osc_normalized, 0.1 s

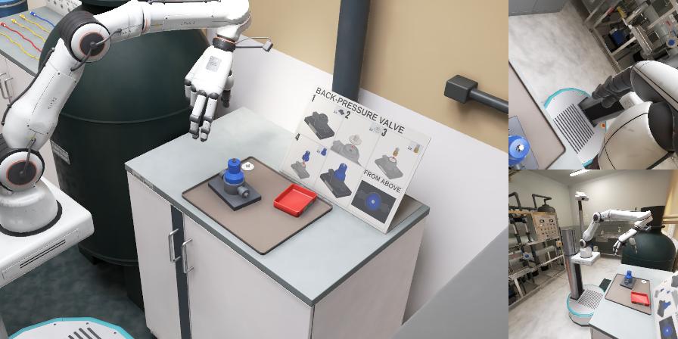R 557 -193 1138, 3 15 -99, -94 -33 -8, 136, tips 21 -16 175, 34 148 177, 9 149 178, -14 57 94, -30 55 85. Camera -477 -1286 2055, 60 54 -59, 68 -73 2

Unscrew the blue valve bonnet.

[0.039, 0.036, -0.017, -0.032, 0.002, -0.002, -1.00, 0.000, 0.000, 0.000, 0.000, 0.000, 0.000, 0.000, 0.000, 0.000, 0.000, 0.000, 0.000, 0.000, 0.000, 0.000]
